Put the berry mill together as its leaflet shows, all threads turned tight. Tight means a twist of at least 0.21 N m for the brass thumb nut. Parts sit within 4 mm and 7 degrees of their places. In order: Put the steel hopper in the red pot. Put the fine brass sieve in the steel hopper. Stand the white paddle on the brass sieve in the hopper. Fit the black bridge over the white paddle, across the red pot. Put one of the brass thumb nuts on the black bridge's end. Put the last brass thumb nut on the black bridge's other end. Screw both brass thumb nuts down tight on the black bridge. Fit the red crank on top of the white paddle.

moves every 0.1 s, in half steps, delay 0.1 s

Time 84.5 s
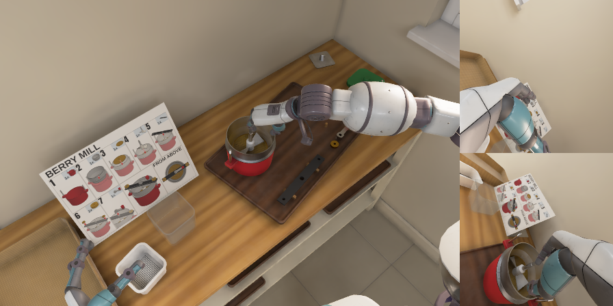C554 R519730442497595532403490520038t521519655i523600657m508555610e660692411 L427695326537492592592488462119t521513652i530370654m506370654e509770220

Rt501471498i507525498m501573545
Rt500479497i507514498m502560521
Ri504508498m502528502
Rm501509499
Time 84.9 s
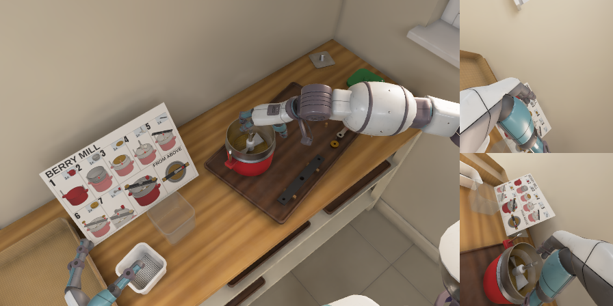C554 R519730442497595532403490520116t522489653i532626655m508625655e660692411 L427695326537492592592488462119t521513652i530370654m506370654e509770220

hold
Rt500504501i500499500m500499500
R508492496500504500500t500510502i500495501m500494500
R518480489497508503500t500513502i500492501m500491500
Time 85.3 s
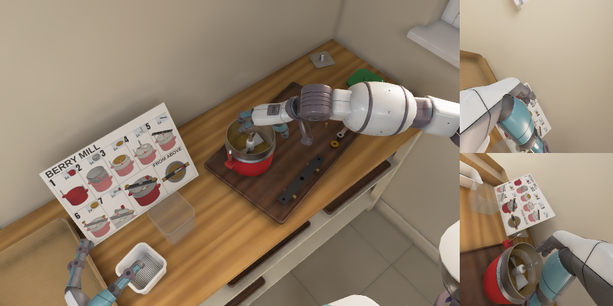C554 R519730442497595532403490520119t522489652i533628654m509628655e660692411 L427695326537492592592488462119t521513652i530370654m506370654e509770220

R536478478496514507500t500513501i500490500m500490500
R557490468493520510500t500511500i500490500m500489500
R569498461490526511500t500509500i500490500m500489500
R572500460488528511500t500509500i500490500m500489500
